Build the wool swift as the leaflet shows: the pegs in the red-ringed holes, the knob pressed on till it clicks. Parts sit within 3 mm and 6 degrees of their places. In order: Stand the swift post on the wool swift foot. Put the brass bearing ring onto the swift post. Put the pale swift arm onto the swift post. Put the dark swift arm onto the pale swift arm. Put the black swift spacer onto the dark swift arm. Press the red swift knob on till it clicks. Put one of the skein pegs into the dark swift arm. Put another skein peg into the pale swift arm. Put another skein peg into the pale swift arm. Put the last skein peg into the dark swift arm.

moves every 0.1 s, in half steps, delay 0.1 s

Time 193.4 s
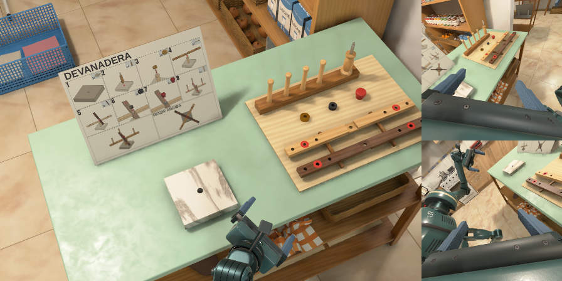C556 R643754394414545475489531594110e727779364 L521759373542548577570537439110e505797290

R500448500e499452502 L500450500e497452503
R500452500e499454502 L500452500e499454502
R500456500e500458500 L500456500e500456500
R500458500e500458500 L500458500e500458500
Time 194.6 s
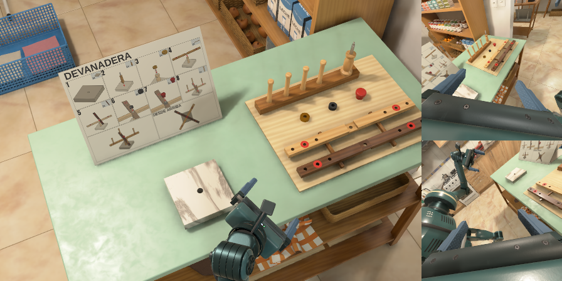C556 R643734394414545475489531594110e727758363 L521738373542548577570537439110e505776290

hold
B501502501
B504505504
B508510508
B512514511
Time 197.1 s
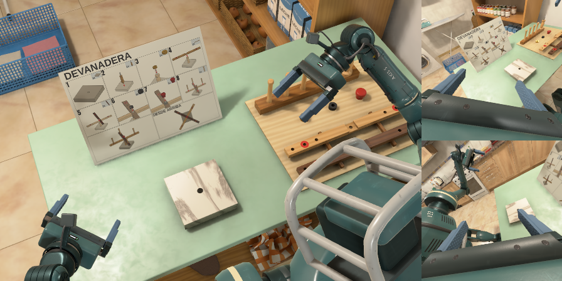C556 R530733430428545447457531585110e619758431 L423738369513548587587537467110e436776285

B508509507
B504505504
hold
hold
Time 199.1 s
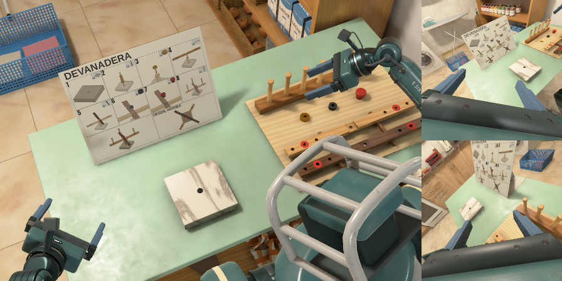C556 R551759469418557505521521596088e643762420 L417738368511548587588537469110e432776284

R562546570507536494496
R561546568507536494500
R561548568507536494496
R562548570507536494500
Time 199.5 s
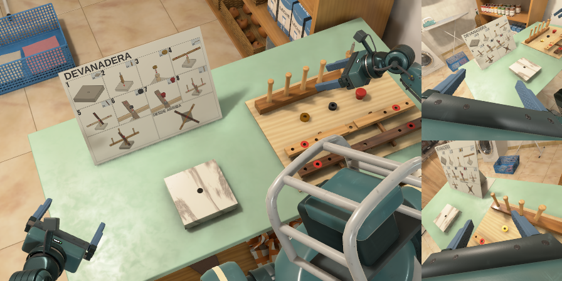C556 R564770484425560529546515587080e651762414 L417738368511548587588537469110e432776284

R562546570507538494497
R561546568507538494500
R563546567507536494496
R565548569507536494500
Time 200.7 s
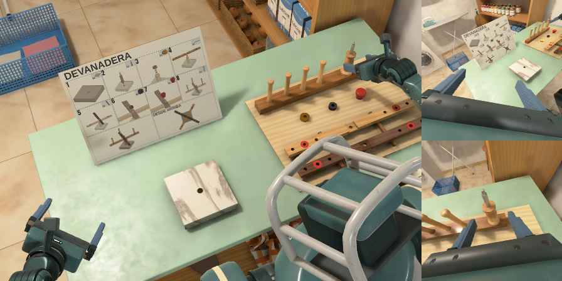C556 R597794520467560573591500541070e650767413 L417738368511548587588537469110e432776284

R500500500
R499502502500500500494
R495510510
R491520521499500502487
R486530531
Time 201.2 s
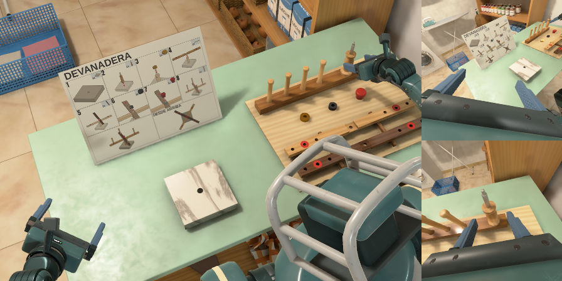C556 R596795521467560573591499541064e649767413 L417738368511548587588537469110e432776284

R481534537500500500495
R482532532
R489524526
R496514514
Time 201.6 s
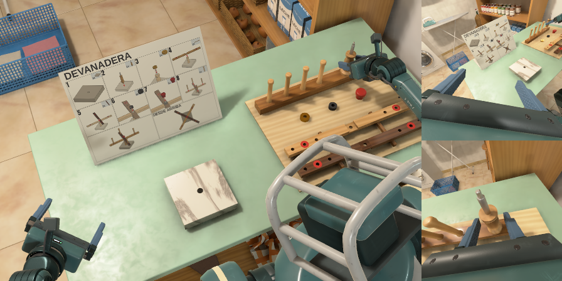C556 R593801527467560573591501541051e641771418 L417738368511548587588537469110e432776284

hold
R500500500
R500500500500500500460
R500500500500500500460
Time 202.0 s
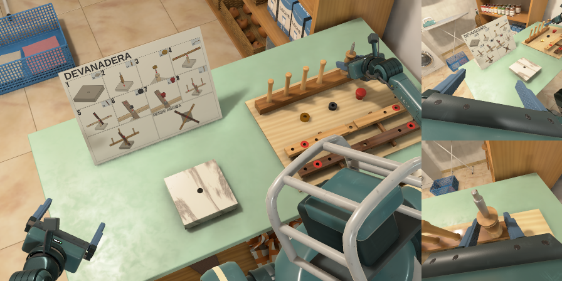C556 R592804529467560573591500541051e639772419 L417738368511548587588537469110e432776284

R500500500500500500460
R500500500500500500462
hold
hold
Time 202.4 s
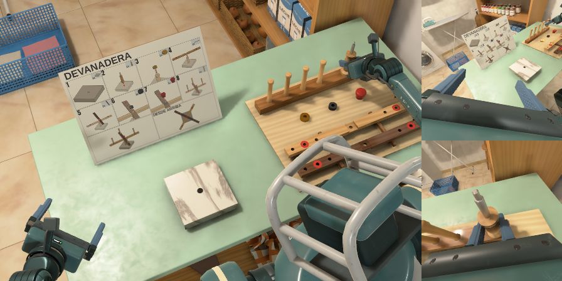C556 R592804529467560573591500541029e639772419 L417738368511548587588537469110e432776284

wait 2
R500490500
R500478500
R500462500
R499452496
R490444480500498500500
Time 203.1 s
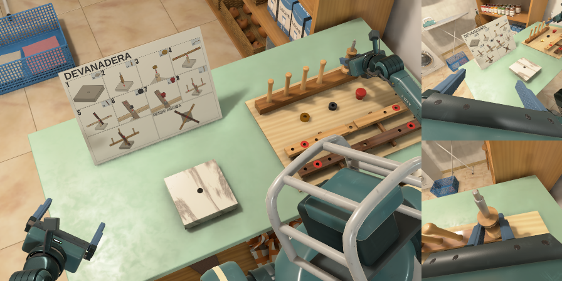C556 R592800529467560573591500541029e639770420 L417738368511548587588537469110e432776284

R478446459500494500500
R462468434500488500500
R451492416499484502500
R439504411499482502500
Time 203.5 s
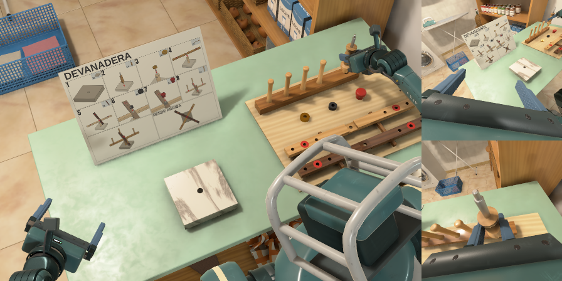C556 R587789521464560572589500545029e645767417 L416738368511548587588537469110e432776284

R430506414500480500500
R422506418500478500500
R420506423498478501500
R418506426498476501500
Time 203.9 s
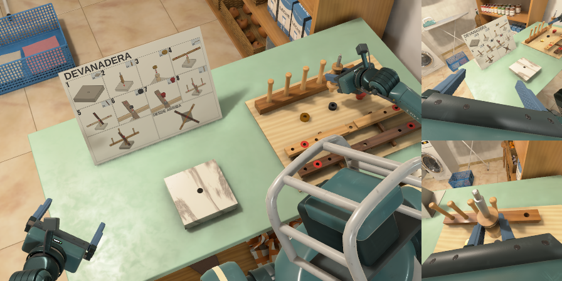C556 R573790502454559566582500557029e651767412 L416738368511548587588537469110e432776284

R414506425500476500500
R415504427500476500500
R415504427500476500500
R415504429500476500500
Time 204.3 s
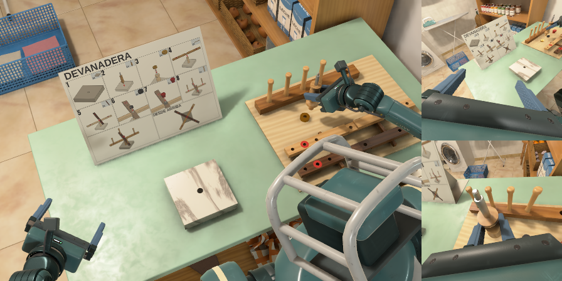C556 R555791486443559557571501571029e648771412 L417738368511548587588537469110e432776284

R413506429500476500500
R413504429500476500500e463520517
R415504429500476500500e459518518
R418504430501476502500e455522517
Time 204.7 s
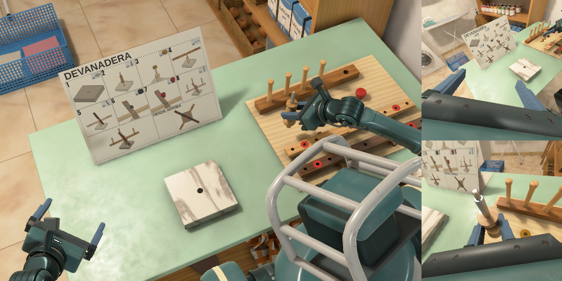C556 R539792472435559547559500581029e641775416 L417738368511548587588537469110e432776284

R416504431501476502500e449524517
R415504429500476500500e443522518
R415504429500478500500
R418504430500478500500
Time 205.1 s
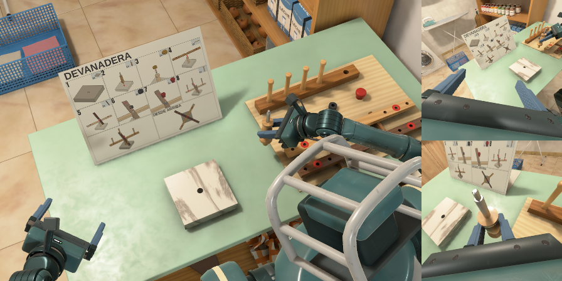C556 R518792454427559534542500591029e630780419 L417738368511548587588537469110e432776284

R415504429500476500500
R418504430500476500500
R418504430500476500500
R419502429500478500500
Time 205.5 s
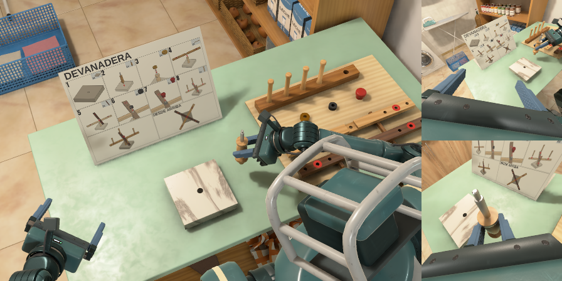C556 R500793439422559521525500597029e615785422 L416738368511548587588537469110e432776284

R427502435500480500500
R444504449500484500500
R462502467501488502500
R480500483
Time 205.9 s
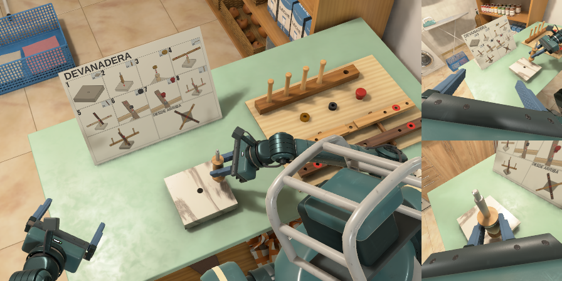C556 R485794425420559509511499599029e600787422 L416738368511548587588537469110e432776284

hold
hold
hold
hold
R489500497
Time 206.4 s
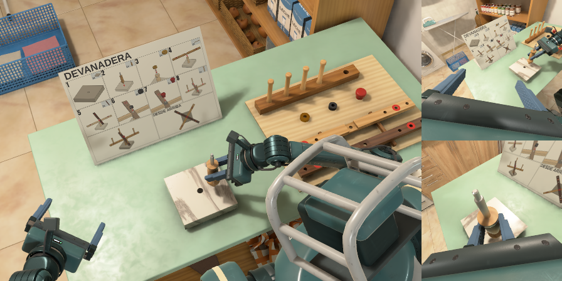C556 R482794423419558507508499600029e598787422 L417738368511548587588537469110e432776284

R476498495
R464498492
R459502489
R468508490
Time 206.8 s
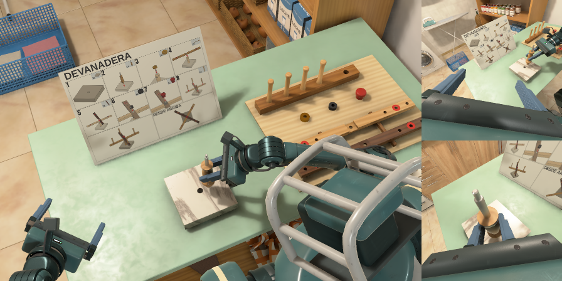C556 R478794421419558507508500600029e593787422 L416738368511548587588537469110e432776284

R479512493e485498498
R491510496
hold
hold
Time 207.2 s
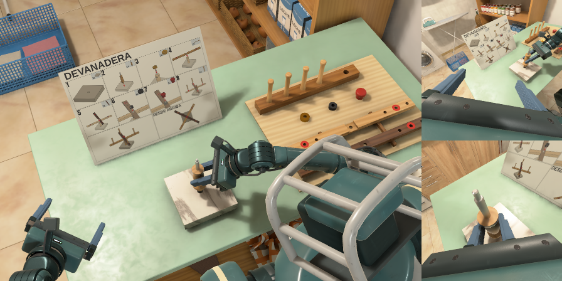C556 R472796420419558507508499600029e589787421 L417738368511548587588537469110e432776284

hold
R500502500
R500506500498498501500
R500510500
R502510499500500500500
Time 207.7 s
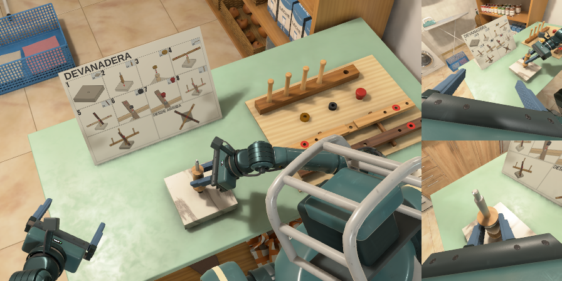C556 R472797420419558506507500600029e589787421 L416738368511548587588537469110e432776284

R500510500
R500510500
R500512500
R500512500
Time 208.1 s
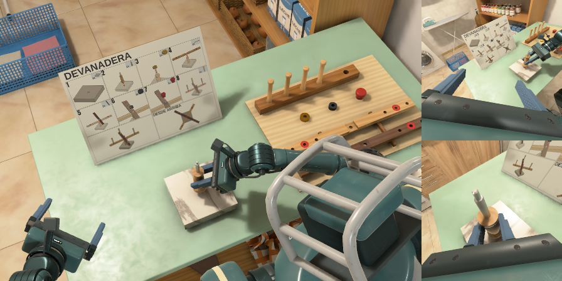C556 R472799420419558506508500600029e590788420 L416738368511548587588537469110e432776284

R500510500
R500510500
R500510500
R500510500
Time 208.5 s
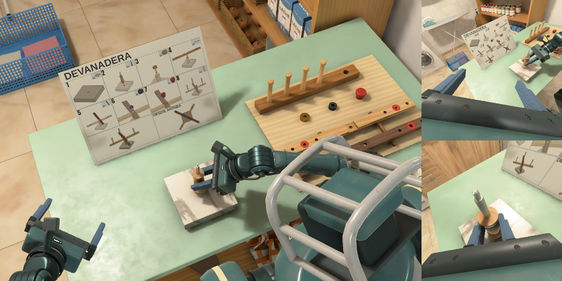C556 R472802420419558506508500600029e590789420 L416738368511548587588537469110e432776284

R502512499
R502512499
R500508500
hold
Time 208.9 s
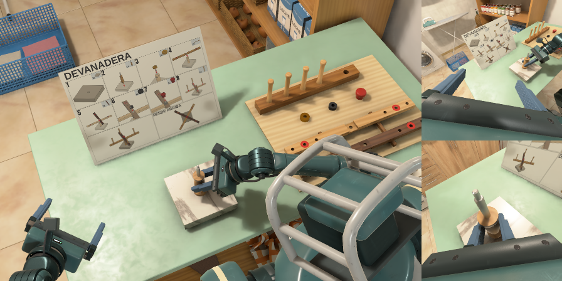C556 R473804420419558506508500600029e591790419 L417738368511548587588537469110e432776284

R500502500
hold
hold
R500502500500500500517
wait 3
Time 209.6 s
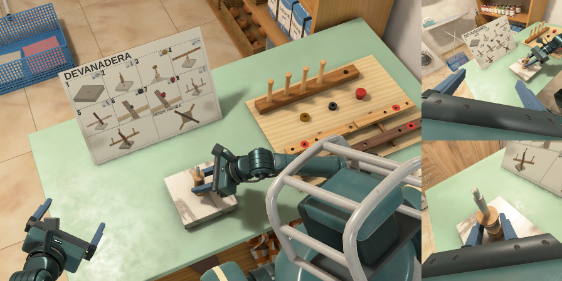C556 R473804420419558506508500600039e591790419 L417738368511548587588537469110e432776284

hold
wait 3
R514490498
R530478498
R552468502499502498500
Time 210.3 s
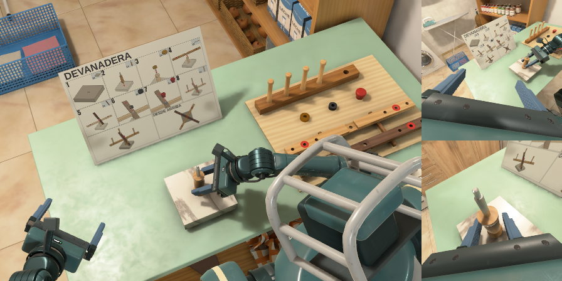C556 R474803420419558506508500600046e592790419 L416738368511548587588537469110e432776284

R570462511499506498500
R582476533498512499500
R583498551497518497503
R581510566497522497500
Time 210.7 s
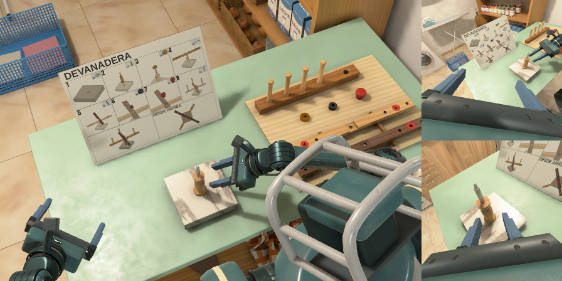C556 R488797423420559510512500599046e604788421 L416738368511548587588537469110e432776284

R581514571497524497500
R579516571499524496500
R579518571499524496500
R579516571497524497500
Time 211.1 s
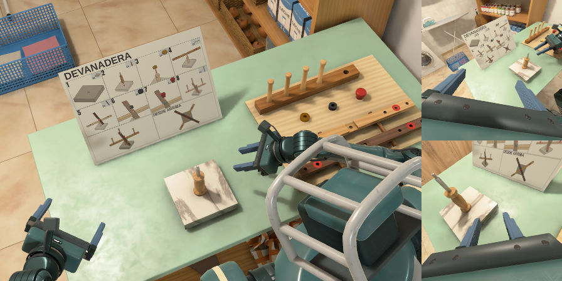C556 R505800438424561522529502596049e620786419 L417738368511548587588537469110e432776284

R581516571497526497503
R580516569499526496500e555478488
R581518571498524494500
R581516571498524494500
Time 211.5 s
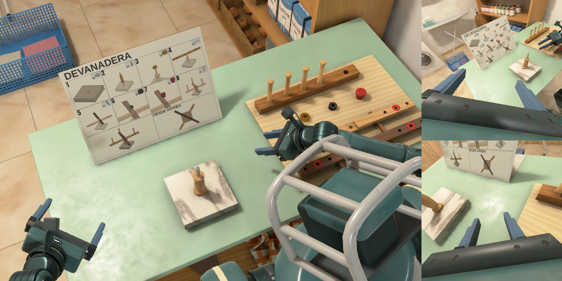C556 R523803453431564535547502588052e632783416 L417738368511548587588537469110e432776284

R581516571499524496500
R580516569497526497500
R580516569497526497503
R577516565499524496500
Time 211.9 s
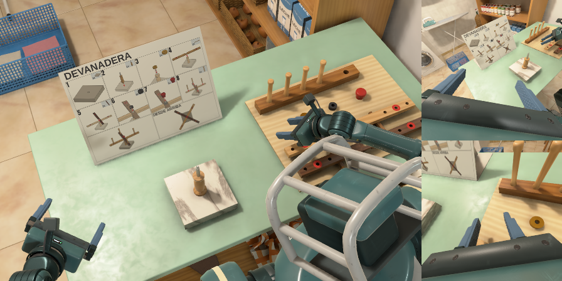C556 R540807469441567545562502578052e641779413 L417738368511548587588537469110e432776284

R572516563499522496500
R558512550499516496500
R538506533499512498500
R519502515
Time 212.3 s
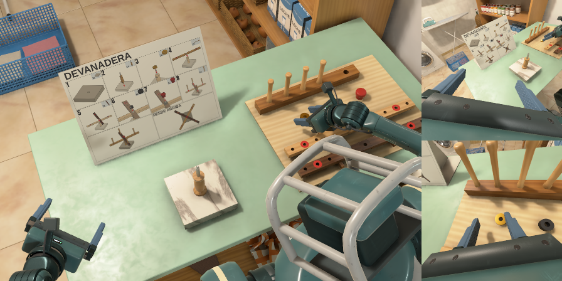C556 R555811482450569553574502568055e646776412 L417738368511548587588537469110e432776284

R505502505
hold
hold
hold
